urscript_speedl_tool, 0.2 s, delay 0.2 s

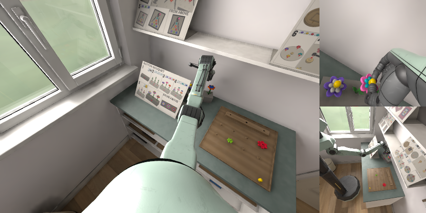R 327 572 720, 0 100 0, 65 0 76, 3, tips 22 39 128, 25 69 130, 8 52 85, -13 48 75. Base. Camera 1559, 0 77 64, 100 0 0

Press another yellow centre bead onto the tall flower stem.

speedl(in_tool([0.002, 0.000, -0.002, 0.00, 0.00, -0.60]), a=5)
rq_move(255)
set_thumb([0.000, 0.000, 0.000])
set_index([0.000, 0.000, 0.000])
set_middle([0.000, 0.001, -0.014])
set_ring([0.000, 0.005, -0.006])
set_base([0.000, 0.000, 0.00])
